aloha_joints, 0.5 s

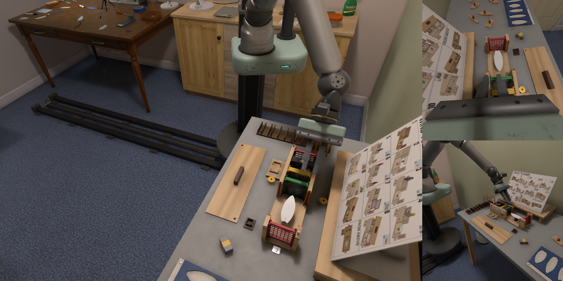R joints -5 49 12 87 98 -32 -78, 753 68 120, 62 -28 -73, -41 -91 0, 17. Torso joints 458. Base. Camera 1229 -146 671, -73 -6 -68, -2 100 -6
[-0.081, 0.856, 0.213, 1.517, 1.718, -0.555, -1.353, 0.15, 0.458, 0.000, 0.000, 0.000]

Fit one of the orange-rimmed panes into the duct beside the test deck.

[-0.117, 0.722, 0.318, 1.753, 1.847, -0.622, -1.331, 0.15, 0.458, 0.000, 0.000, 0.000]
